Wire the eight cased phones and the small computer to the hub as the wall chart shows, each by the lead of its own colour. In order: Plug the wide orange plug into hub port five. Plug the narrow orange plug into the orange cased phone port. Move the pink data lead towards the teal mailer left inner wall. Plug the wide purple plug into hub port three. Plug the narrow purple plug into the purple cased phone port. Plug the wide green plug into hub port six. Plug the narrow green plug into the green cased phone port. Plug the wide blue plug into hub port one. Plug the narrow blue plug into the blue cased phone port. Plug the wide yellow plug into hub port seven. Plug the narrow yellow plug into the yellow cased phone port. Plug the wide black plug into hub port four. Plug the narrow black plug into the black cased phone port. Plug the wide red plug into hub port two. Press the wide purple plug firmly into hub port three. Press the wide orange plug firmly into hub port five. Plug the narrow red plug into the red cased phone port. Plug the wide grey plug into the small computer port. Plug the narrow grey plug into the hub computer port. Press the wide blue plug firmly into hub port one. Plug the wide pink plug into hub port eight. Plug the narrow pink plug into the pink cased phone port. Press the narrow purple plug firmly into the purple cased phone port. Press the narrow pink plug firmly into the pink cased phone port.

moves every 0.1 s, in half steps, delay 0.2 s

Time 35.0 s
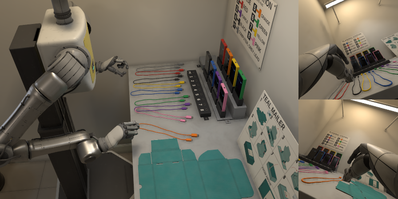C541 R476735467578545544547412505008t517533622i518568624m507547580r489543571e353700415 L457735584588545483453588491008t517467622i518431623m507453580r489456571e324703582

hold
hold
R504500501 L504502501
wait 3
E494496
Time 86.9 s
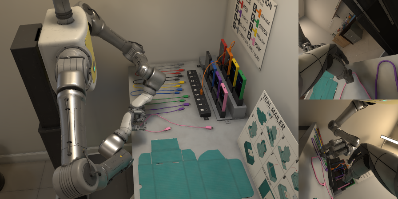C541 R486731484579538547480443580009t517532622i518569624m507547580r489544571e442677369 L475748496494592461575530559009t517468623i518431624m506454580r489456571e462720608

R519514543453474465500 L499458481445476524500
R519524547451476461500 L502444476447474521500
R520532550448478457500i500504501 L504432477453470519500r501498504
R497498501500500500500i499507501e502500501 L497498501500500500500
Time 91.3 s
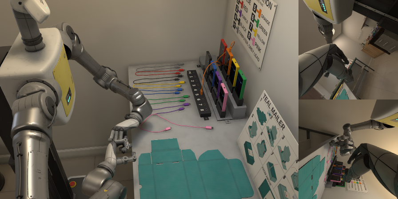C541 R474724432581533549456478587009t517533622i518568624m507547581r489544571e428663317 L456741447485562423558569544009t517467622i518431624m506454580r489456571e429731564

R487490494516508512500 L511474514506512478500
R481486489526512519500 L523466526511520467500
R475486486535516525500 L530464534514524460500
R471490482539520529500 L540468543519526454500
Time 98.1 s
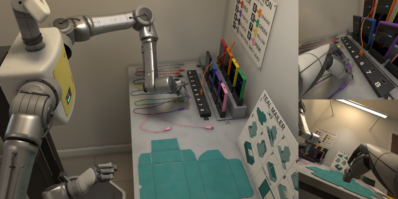C541 R456735413581545538548412502009t517533622i518568624m507547581r489544571e397689322 L538745534549587495500495400003t518463621i519436622m507451568r489453560e483651574

L485480522461458508500t501485494i503514492
L488480525458456509500t502481492i504518490
L488480530459456512500t502478490i504521487
L492480532461456513500t503474488i505523485
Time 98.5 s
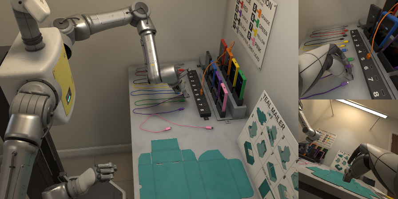C541 R456735413581545538548412502009t517533622i518568624m507547581r489544571e397689322 L536742537548587487525472407003t518463621i519436622m507451568r489453560e479649581

L493482534461454513500t503471486i506526483
L494484537459454512500t504468483i506529479
L496484538460456510500t504469483
L499486539460456510500t504467483i507531479
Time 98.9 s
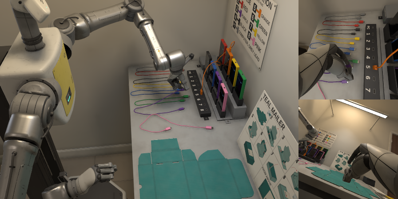C541 R456735413581545538548412502009t517533622i518568624m507547581r489544571e397689322 L535739544546586477556452433003t518463621i519436622m507451568r489453560e471646590

L500488538461456508500t504467483
L503488537461454508500t504467482i507531478
L504490535462454506500t504467482
L506492534461454504500t504467482
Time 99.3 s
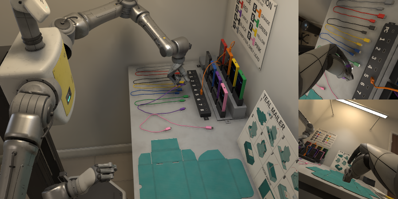C541 R456735413581545538548412502009t517533622i518568624m507547581r489544571e397689322 L535735552551580468577441476003t518462622i519436623m507451568r489453560e461645601

L509494533459454503500t504467482
L512496532460454501500t504468482e470512521
L515498529462454500500t504468482
L517500525463454498500t504468482
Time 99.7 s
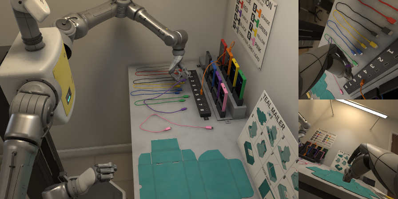C541 R456735414581545538548412502009t517533622i518568624m507547581r489544571e397689322 L538734558561571465579443521002t518462622i519435623m507451568r489453560e453647606

L520504523461452497500t504468482
L523506522462452496500t504468482
L525508516464452496500t504468482
L527512513466452497500t504468482e484528506
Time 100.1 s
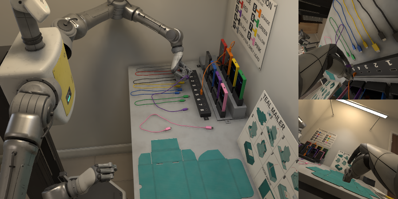C541 R456735414581545538548412502009t517533622i518568624m507547581r489544571e397689322 L543734564573562471564453561002t518462622i519435623m507451568r489453560e447653610

L528516506467450496500t504468482e485528504
L531516505468448494500t504468482e488532503
L528518502469448495500t504468482
L524522500471448495500t504468482e489540499
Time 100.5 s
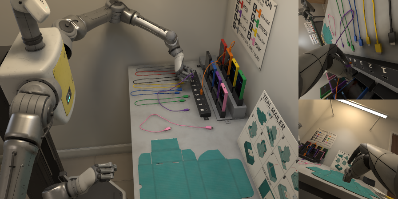C541 R456735414581545538548412502009t517533622i518568624m507547581r489544571e397689322 L550737567583554486534471589002t518462622i519435623m507451568r489453560e444658611

L521522497474452494500t504468482
L517520497478458494500t504466481i507532477
L511516494485466495500t504466481
L509512495491476496500t504466481
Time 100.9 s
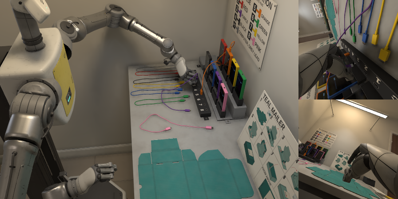C541 R456735414581545538548412502009t517533622i518568624m507547581r489544571e397689322 L556742568586551506500489599002t518462622i519435623m507451568r489453560e443664611

L504512497495486497500t504466481
L498514499t504470485i506530481
R497498501 Lt503475488i505525485m500500498r500499498
L496502498t502480491i504521489
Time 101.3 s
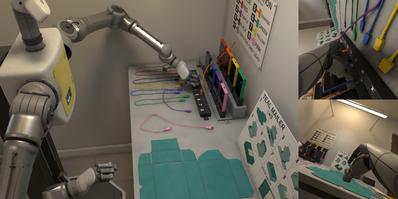C541 R456735413581545538548412502009t517533622i518568624m507547581r489544571e397689322 L557745568585550514487494599002t518461622i519435623m507451568r489453560e444665610

Lt502484493i503517491
Lt501483494i503517492r500500501
Lt501483494m500500501
Lt501483494
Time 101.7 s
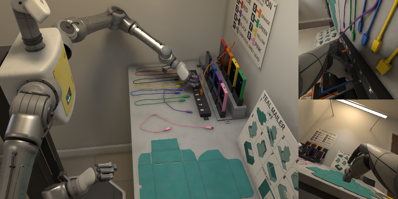C541 R456735414581545538548412502009t517533622i518568624m507547581r489544571e397689322 L557745568585550514488494599003t518462622i519436623m507451566r489453559e444666609

Lt502483493r500501500
L499496497t502483493m500500501r500501500
Lt502483493
Lt502483493
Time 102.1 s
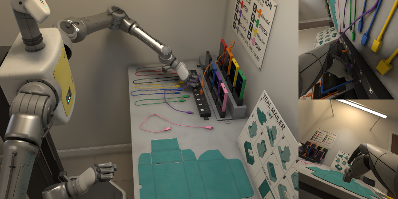C541 R456735414581545538548412502009t517533622i518568624m507547581r489544571e397689322 L557745568585550514488494599003t518462622i519436624m507451567r489453560e444666609

Lt502483493
Lt502483493
Lt502483493
Lt502483493
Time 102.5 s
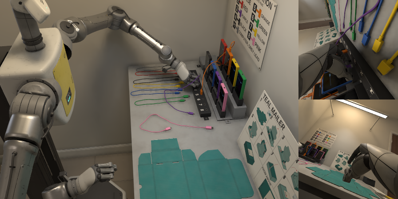C541 R456735414581545538548412502009t517533622i518568624m507547581r489544571e397689322 L557745568585550514488494599003t518462622i519436624m507451567r489453560e445666609

Lt502483493
Lt502483493
Lt502483493
Lt502483493
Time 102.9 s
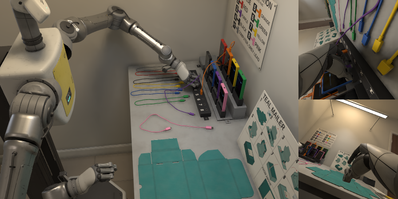C541 R456735414581545538548412502009t517533622i518568624m507547581r489544571e397689322 L557745568585550514488494599003t518462622i519436624m507451567r489453560e445666609

Lt502483493
Lt502483493
Lt502483493
L498502499499500497500t502483493
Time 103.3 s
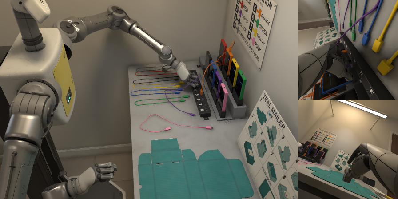C541 R456735414581545538548412502009t517533622i518568624m507547581r489544571e397689322 L557745568585550514488494599003t518462622i519436624m507451567r489453560e445666609

L498506499t502483493
L497510501t502483493
L497508501t502483493
L498504499t502483493
